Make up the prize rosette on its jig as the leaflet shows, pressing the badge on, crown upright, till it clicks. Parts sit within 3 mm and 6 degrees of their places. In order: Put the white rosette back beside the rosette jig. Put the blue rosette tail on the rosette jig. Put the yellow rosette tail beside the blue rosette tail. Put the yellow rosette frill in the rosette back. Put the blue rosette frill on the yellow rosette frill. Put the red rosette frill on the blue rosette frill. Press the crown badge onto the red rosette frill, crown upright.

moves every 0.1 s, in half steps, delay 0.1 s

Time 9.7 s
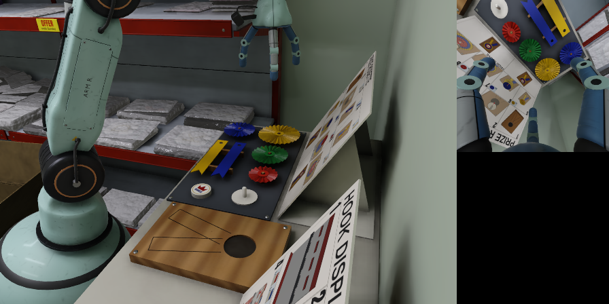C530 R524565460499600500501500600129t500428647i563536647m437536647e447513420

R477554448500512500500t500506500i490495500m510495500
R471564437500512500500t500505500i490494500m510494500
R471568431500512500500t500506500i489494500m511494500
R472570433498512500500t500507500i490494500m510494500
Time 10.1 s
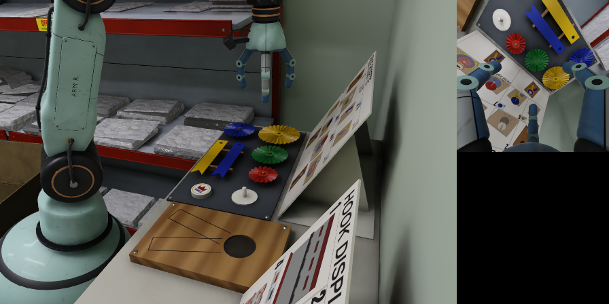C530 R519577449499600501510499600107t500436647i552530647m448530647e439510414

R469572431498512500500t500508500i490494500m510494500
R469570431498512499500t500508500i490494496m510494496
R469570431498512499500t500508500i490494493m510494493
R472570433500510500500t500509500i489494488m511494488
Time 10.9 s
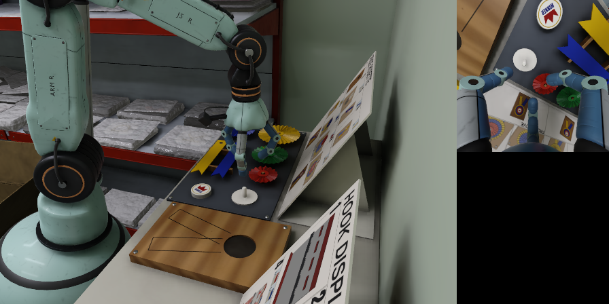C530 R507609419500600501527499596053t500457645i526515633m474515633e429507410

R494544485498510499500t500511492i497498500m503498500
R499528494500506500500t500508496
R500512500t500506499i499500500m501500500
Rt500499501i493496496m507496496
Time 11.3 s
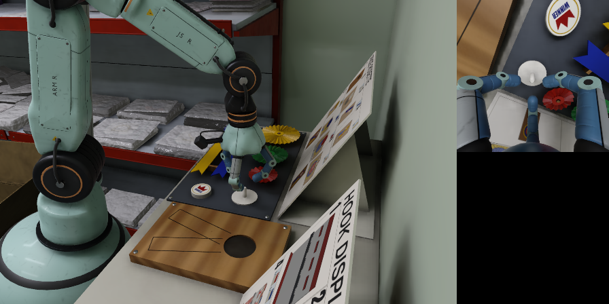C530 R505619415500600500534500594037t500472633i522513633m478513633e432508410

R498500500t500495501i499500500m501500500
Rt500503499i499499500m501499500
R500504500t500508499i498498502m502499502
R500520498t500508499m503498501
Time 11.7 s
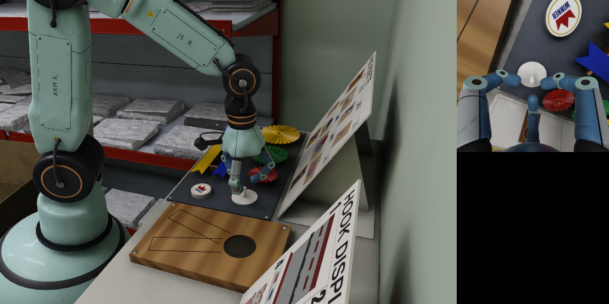C530 R505619415500600500534500594034t500471634i519511632m481511632e432508410

R499538496t500505499i496498500m504498500
R500536498t500504500i495498500m505497500
R500524500t500504500i495498500
R500510500t500504500i496498500m504497500
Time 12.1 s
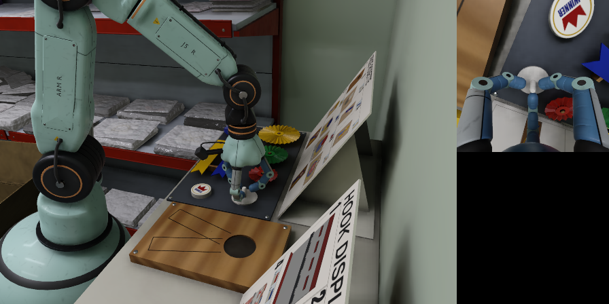C530 R505625415500600500534500594022t500480633i516509633m484509633e436509411

Rt500504500i495497500m505497500
Rt500504500
Rt500505500
Rt500505500
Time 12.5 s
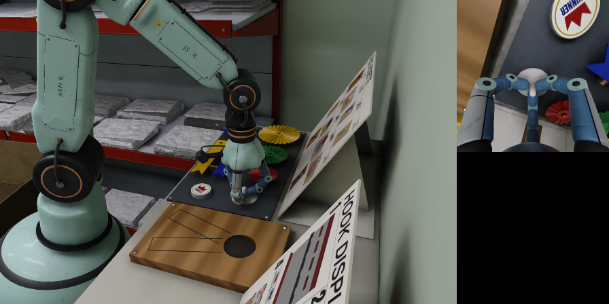C530 R505626415500600500534500594011t500485633i510506633m489506633e437509411

Rt500501499i498499498m502499498
Rt500501497i495497496m505497496
R500492500t500503496i492495494m508495494
R500482498i493496495m507496495
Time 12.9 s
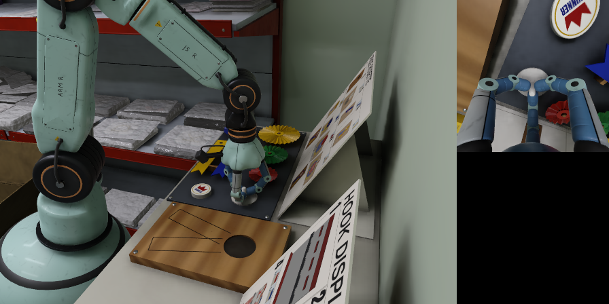C530 R505626415500600500534500594007t500487632i509506632m491505632e437509411

R499468488i494497496m506497496
R497460472
R495468444
R493480419
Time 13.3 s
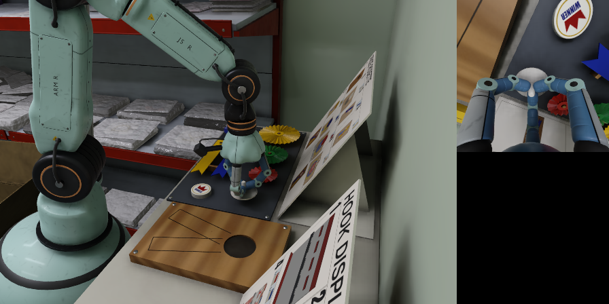C530 R505620412500600500534499594005t500487631i508505632m492505632e433508410

R492488405498500500500
R491496403
R491502403
R493506409
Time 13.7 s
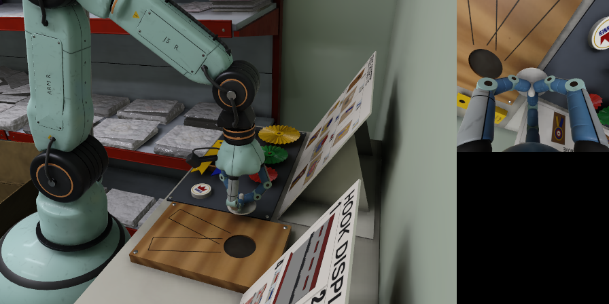C530 R503617393500600501534499594005t500487631i508505632m492505632e431507410

R494510421
R496514439
R498516464
R499518486
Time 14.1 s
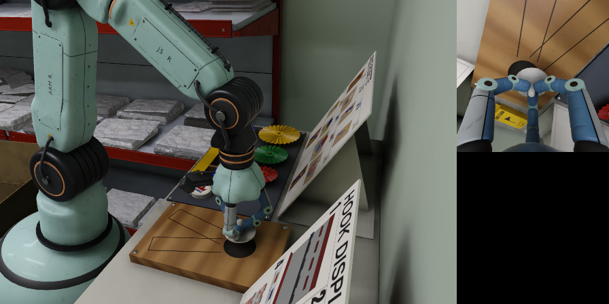C530 R502619376501600501534499594005t500487631i508505632m492505632e436509408

R499512496
hold
hold
hold
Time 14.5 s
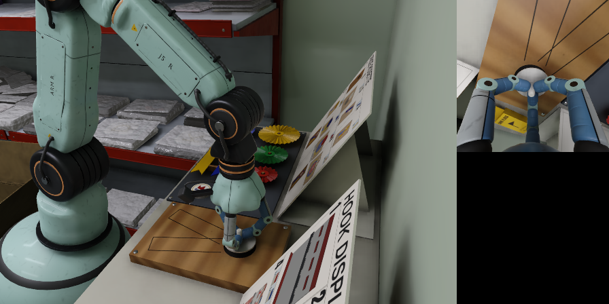C530 R502621374500600500534500594005t500487631i508505632m492505632e438509407

R500502498
R499506496
R499508496
R500508498
R500510500
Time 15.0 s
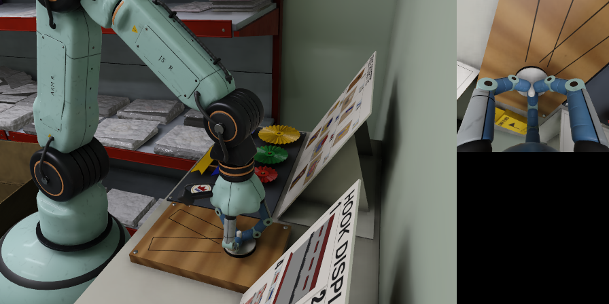C530 R502622373500600500534500594005t500487631i508505632m492505632e438509407

R500510500
hold
Ri495496496m505496496
R500500500
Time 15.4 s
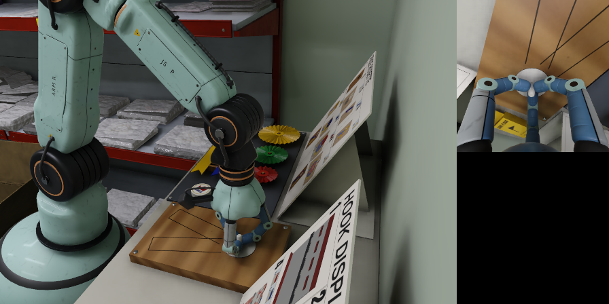C530 R502624373500600500534500594005t500487631i508505632m492504632e439510406

hold
Rt500503498i496497497m504498497
R500502500t500501499i499499499m502499499
Rt500499500i501501500m499501500
Rt500497500i503502500m497502500
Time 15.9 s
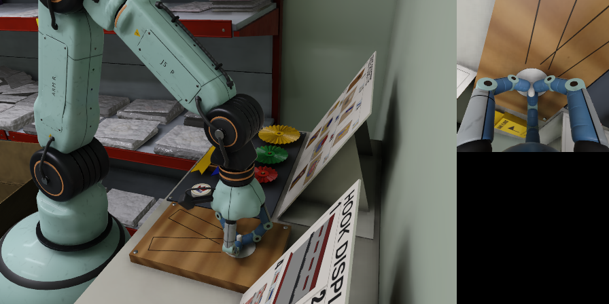C530 R502624373500600500534500594006t500486632i509504632m491504632e439510406

Rt500495500i504503500m495503500
Rt500492501i509505500m491505500
Rt500496501i507504501m493504501
Rm496503501
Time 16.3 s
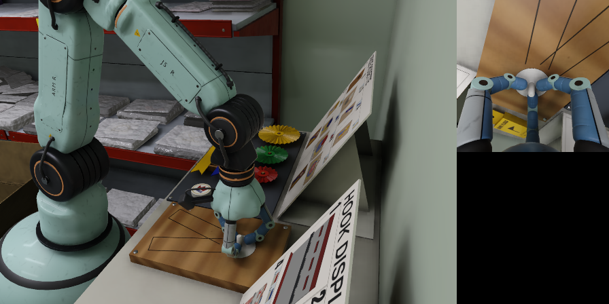C530 R502624373500600500534500594017t500481632i513507632m487507632e440510406

R500498500t500496500i505503501m495503501
R500490500500498500500t500488502i511507501m489507501
R500478502500496500500t500489501
R499464515500490502500
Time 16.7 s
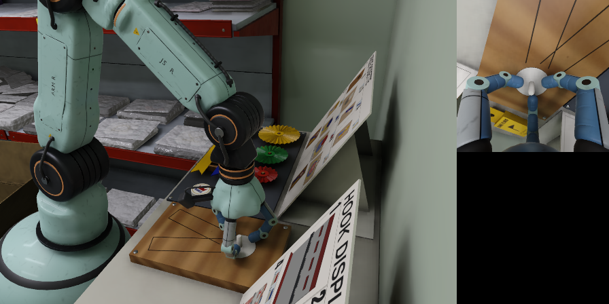C530 R502623373500600500533500594038t500472634i523513633m477513633e439509407

R500456533500486502500
R498464562500484500500
R497478589500484500500
R495490602500484500500
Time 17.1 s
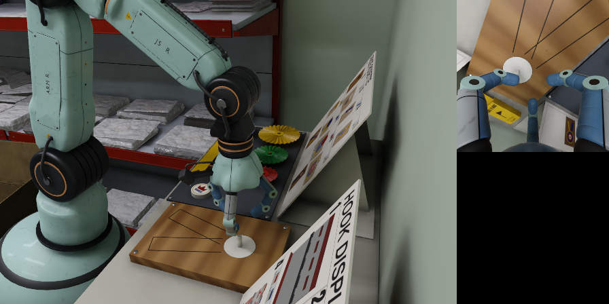C530 R501615383500600499523501597049t500468634i528516633m472516633e432508410

R496498606502486500500
R497500608502486500500
R499502607502484501500
R499502607504484501500
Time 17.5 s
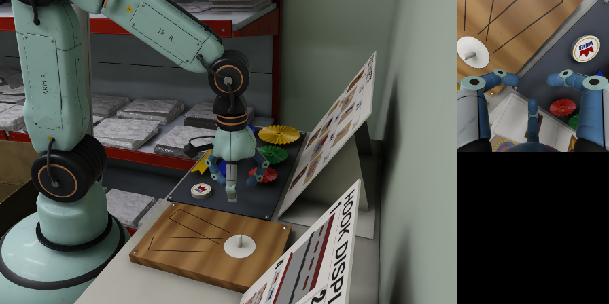C530 R500614406500600499512501599049t500468634i528516633m472516633e426507411

R499500607504484499500
R497500608502484500500
R497502610502484500500
R499506607504484501500
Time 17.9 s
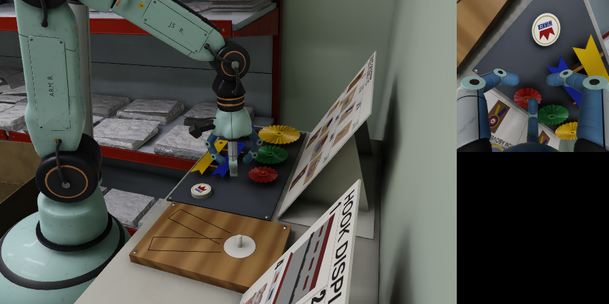C530 R499614430500600499500501600049t500468634i528516633m472516633e427507409

R498510603504484501500
R498520585502486500500
R499530566502486500500
R501532537502488501500
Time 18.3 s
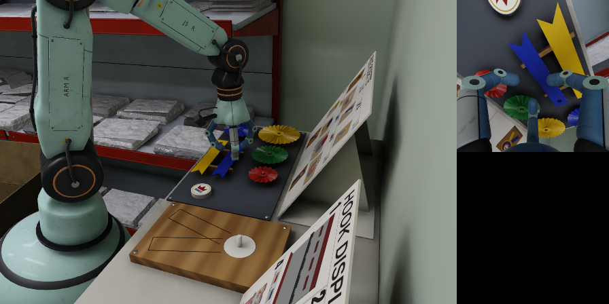C530 R499617450500600499488501599049t500468634i528516633m472516633e434508412

R499526513502492501500
R499514502502496500500
hold
hold
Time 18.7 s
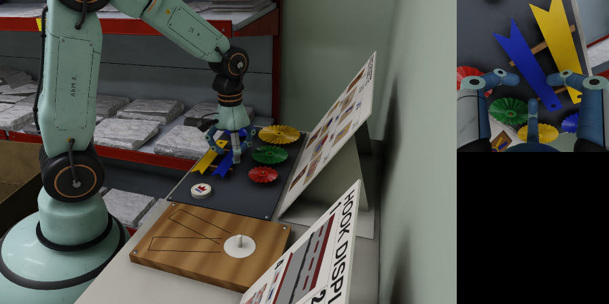C530 R499622453500600500483500599049t500468634i528516633m472516633e438509414

hold
R501514498
R501524496
R500516498
hold
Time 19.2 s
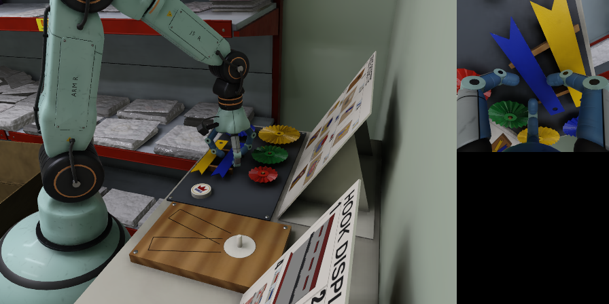C530 R499624452500600500483500599049t500468634i528516633m472516633e439510415

hold
R500500500
Rt500505499i496497499m504497499
R500502500
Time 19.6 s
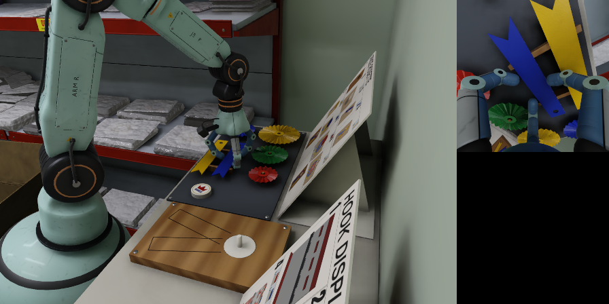C530 R499625452500600500483500599049t500468634i528516633m472516633e440510415

hold
R500502500t500502500i499500500m501500500
Rt500504499i497498499m502499499
hold
Rm502499499
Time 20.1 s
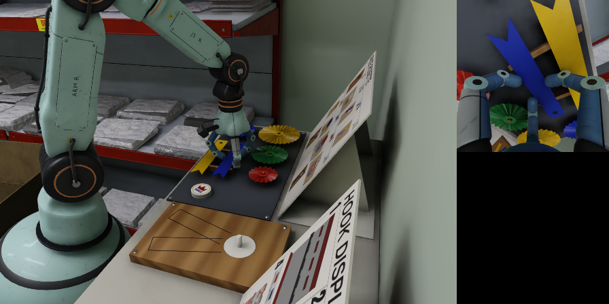C530 R499625452500600500483500599041t500472633i525515633m475514632e440510415

R500500500500502500500
R500492500500510500500
R500480498500520500500
R496462484500538500500
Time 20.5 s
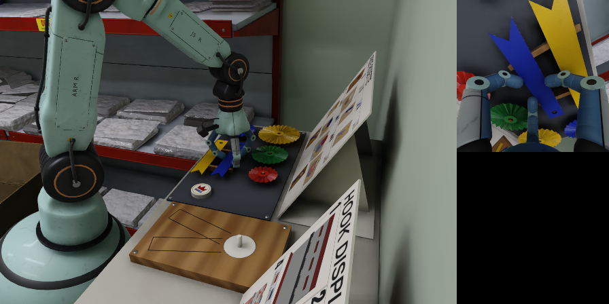C530 R499624452500600500486500599039t500474632i525515633m476513632e439510415

R492452465500554500500
R487462435500562500500
R483478412500562500500
R480488398500562500500
